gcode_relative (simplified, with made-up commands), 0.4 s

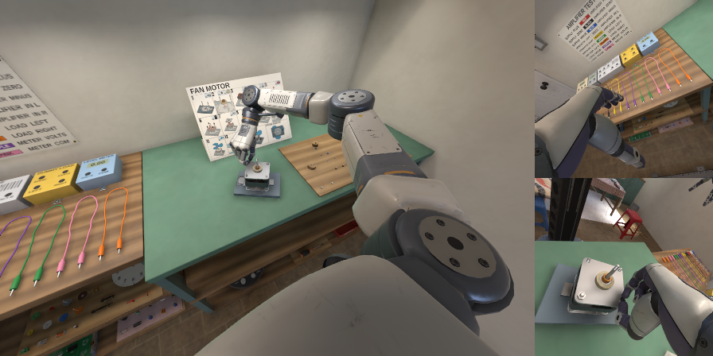R 557 -283 85, -9 5 -99, -47 88 9, 0, tips 17 35 106, 19 56 108, 7 44 65, -10 42 57, -21 41 52. L 380 401 304, 0 0 -100, -100 0 0, 96, tips 15 12 123, 21 -106 124, 4 -106 125, -13 -107 122, -28 -104 102. Base. Camera 114 -47 531, 55 -40 -73, -59 -81 0

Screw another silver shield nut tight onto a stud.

T1 G91 G1 X2.5 Y-2.5 Z0.6 A-0.2 B0.5 C-45.0 S0.4
